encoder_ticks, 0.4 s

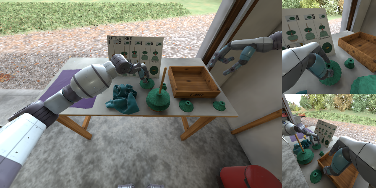R joints 97 84 -63 106 123 -62 -5, 619 -389 269, -24 45 -86, 87 49 1, 31, tips 21 23 153, 22 93 155, 9 54 93. L joints 79 34 -57 104 53 -58 52, 744 -44 70, -13 -47 -87, -96 27 0, 14, tips 22 -34 153, 23 -81 155, 9 -56 79. Torso joints 419. Base. Head 0 52. Camera 218 0 564, 62 0 -78, 0 -100 0
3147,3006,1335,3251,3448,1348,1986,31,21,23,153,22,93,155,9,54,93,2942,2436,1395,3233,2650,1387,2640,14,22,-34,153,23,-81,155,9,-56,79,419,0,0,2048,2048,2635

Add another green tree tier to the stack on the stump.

3147,3007,1335,3251,3448,1348,1986,31,21,22,153,22,93,155,9,54,93,2957,2459,1414,3299,2662,1339,2676,0,23,-44,151,24,-70,153,9,-56,79,419,0,0,2048,2047,2635
